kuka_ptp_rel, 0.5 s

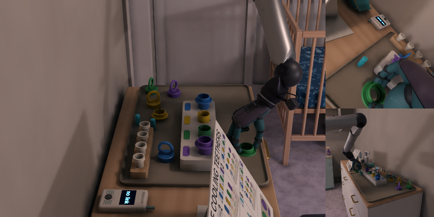R joints 11 78 48 115 38 -57 -60, 455 223 75, 0 0 -100, 98 18 0, 35, tips 15 20 124, 24 70 126, 6 71 125, -10 40 59, -21 39 53. Torso joints 892. Base. Camera 665 1368 839, 2 -87 -48, -100 0 -4

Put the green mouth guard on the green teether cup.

PTP_REL {A1 10.20, A2 -9.09, A3 -1.49, A4 -4.47, A5 6.44, A6 16.13, A7 -11.84}
GRIP(20.7)
SET_thumb({thumb_x 1.6, thumb_y 2.0, thumb_z -0.8})
SET_index({index_x 0.2, index_y -0.6, index_z -1.5})
SET_middle({middle_x -0.8, middle_y -1.2, middle_z 0.0})
SET_ring({ring_x 0.5, ring_y 0.9, ring_z -1.5})
SET_little({little_x -0.2, little_y 1.0, little_z -0.9})
